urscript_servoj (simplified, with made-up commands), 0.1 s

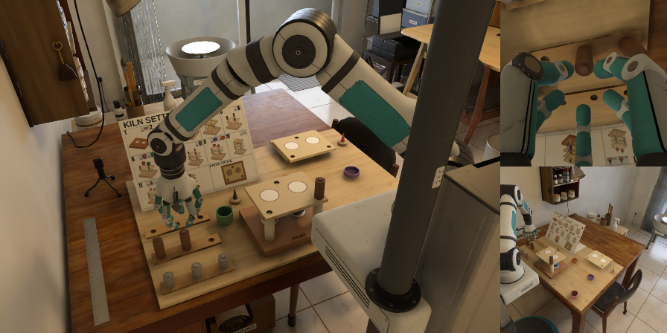R joints -48 43 90 0 47 24, 456 445 138, 0 0 -100, 91 42 0, 45, tips 0 -30 147, 29 -10 147, 18 25 147, -18 25 147, -29 -9 147. Torso joints 740. Base. Camera -374 554 860, 77 -29 -57, -38 -93 -4
servoj([-0.8439, 0.7559, 1.5629, -0.0040, 0.8222, 0.4157])
rq_move(182)
set_thumb([0.000, -0.030, 0.147])
set_index([0.029, -0.010, 0.147])
set_middle([0.018, 0.025, 0.147])
set_ring([-0.018, 0.025, 0.147])
set_little([-0.029, -0.009, 0.147])
set_torso([0.740])
set_base([0.000, 0.000, 0.0000])

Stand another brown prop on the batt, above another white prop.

servoj([-0.8441, 0.7825, 1.5611, -0.0029, 0.7956, 0.4148])
set_thumb([0.000, -0.031, 0.147])
set_middle([0.019, 0.025, 0.147])
set_ring([-0.019, 0.025, 0.147])
set_little([-0.029, -0.010, 0.147])
set_base([0.000, 0.000, 0.0003])
